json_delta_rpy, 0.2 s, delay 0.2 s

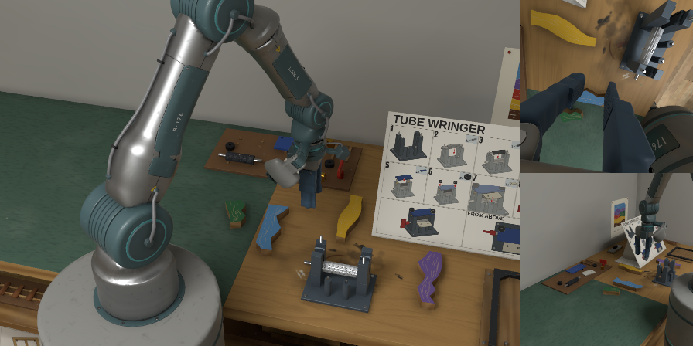R 462 -133 160, -1 -1 -100, -97 -26 1, 35. Base. Camera -662 -733 1238, 66 43 -62, 52 -85 -3

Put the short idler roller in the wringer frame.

{"arm": {"position": {"x": 29.0, "y": 46.8, "z": 0.4}, "rotation": {"roll": 0.0, "pitch": 0.1, "yaw": 0.5}}}
